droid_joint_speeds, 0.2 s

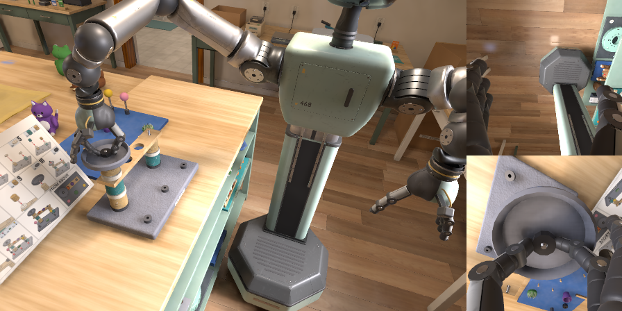R joints -28 128 15 85 -74 35 161, 492 -545 1097, -1 1 -100, 55 -83 -1, 21, tips 0 -21 144, 23 78 145, 0 19 146, -23 78 145. L joints 143 49 -127 129 -74 29 -107, 415 251 1092, 0 0 -100, 0 -100 0, 126, tips 0 76 145, 23 -74 147, 0 -74 147, -23 -74 147. Torso joints 746. Base. Camera 980 -34 1611, -75 -22 -63, -33 94 7

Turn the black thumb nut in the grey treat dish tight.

[0.00, -0.01, 0.01, 0.00, -0.01, -0.01, 0.08, 0.94, 0.000, -0.077, 0.033, 0.000, 0.000, 0.000, 0.000, 0.112, 0.058, 0.000, 0.000, 0.000, 0.00, 0.00, 0.00, 0.00, 0.00, 0.00, 0.00, 0.00, 0.000, 0.000, 0.000, 0.000, 0.000, 0.000, 0.000, 0.000, 0.000, 0.000, 0.000, 0.000, 0.000, 0.000, 0.000, 0.00]
